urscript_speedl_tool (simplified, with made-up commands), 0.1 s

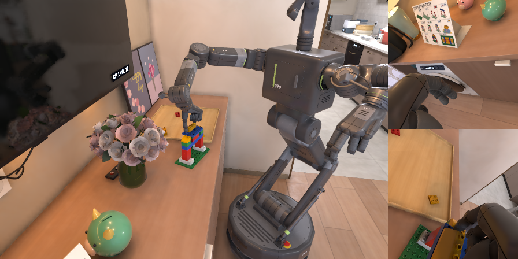R -20 527 1016, 1 100 -1, 49 0 87, 38, tips 17 12 124, 16 84 125, 7 45 63, -10 43 56, -22 41 51. L 393 365 546, -1 100 0, 84 0 54, 77, tips 15 0 124, 24 -93 126, 6 -93 125, -10 -40 66, -21 -39 60. Base. Camera 692, 0 47 88, 100 0 0

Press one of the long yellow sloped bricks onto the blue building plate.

right: speedl(in_tool([0.000, 0.000, 0.000, 0.00, 0.00, 0.00]), a=5)
right: rq_move(194)
right: set_thumb([-0.008, -0.007, 0.009])
right: set_index([0.000, 0.000, 0.000])
right: set_middle([0.000, 0.000, 0.000])
right: set_ring([0.000, 0.000, 0.000])
right: set_little([0.000, 0.000, 0.000])
left: speedl(in_tool([0.000, 0.000, 0.000, 0.00, 0.00, 0.00]), a=5)
left: rq_move(50)
left: set_thumb([0.000, 0.000, 0.000])
left: set_index([0.000, 0.000, 0.000])
left: set_middle([0.000, 0.000, 0.000])
left: set_ring([0.000, 0.000, 0.000])
left: set_little([0.000, 0.000, 0.000])
set_base([0.000, 0.000, 0.00])
